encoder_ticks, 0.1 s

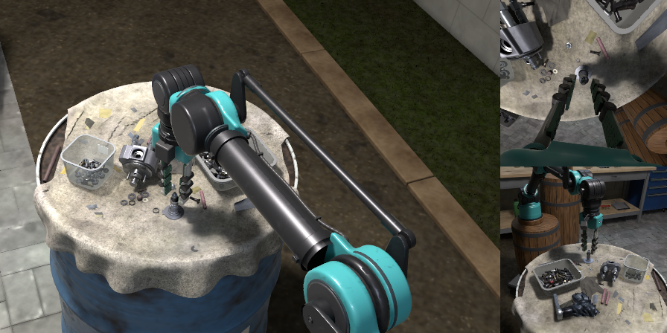R joints -53 51 92 0 90 -116, 716 634 73, 0 0 -100, -18 -98 0, 31. Camera -99 260 1009, 70 19 -69, 36 -93 11
1445,2628,3090,2049,3071,724,31

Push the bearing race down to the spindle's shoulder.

1444,2617,3102,2047,3058,497,31
